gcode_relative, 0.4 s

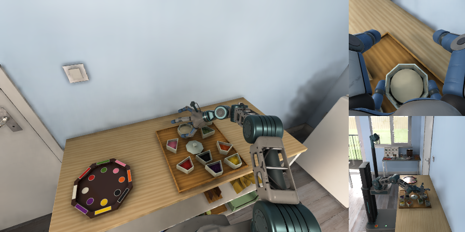R 650 -140 85, 56 59 -58, 24 -78 -58, 130, tips 0 -73 158, 73 0 157, 0 77 156, -76 0 156. Base. Camera 20 134 726, 71 -26 -65, -34 -94 0

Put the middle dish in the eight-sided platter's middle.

G91 G1 X-9.7 Y25.0 Z51.1 A0.0 B0.0 C0.0 S115.5
M100 (middle) 0.0 -2.4 1.1
M100 (ring) 3.4 0.0 1.0
